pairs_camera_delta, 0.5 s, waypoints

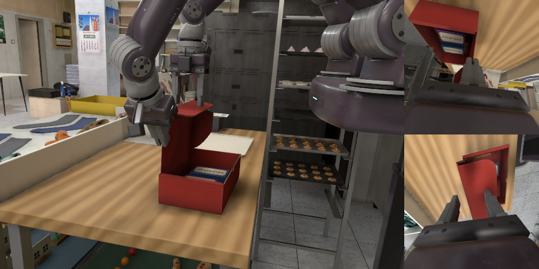R -36 -91 812, -5 97 25, 95 12 -28, 57. L -91 10 699, 14 64 76, -95 -13 28, 3. Base. Camera 347, 4 -97 -25

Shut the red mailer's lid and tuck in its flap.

R: position x=+0 y=+22 z=+6 rotation rx=+0.1 ry=+0.0 rz=+0.1 grip=+1 | L: position x=-1 y=+1 z=+1 rotation rx=-0.2 ry=-0.5 rz=-0.3 grip=-3 | base forward=+0 left=+0 turn_left=+0.0
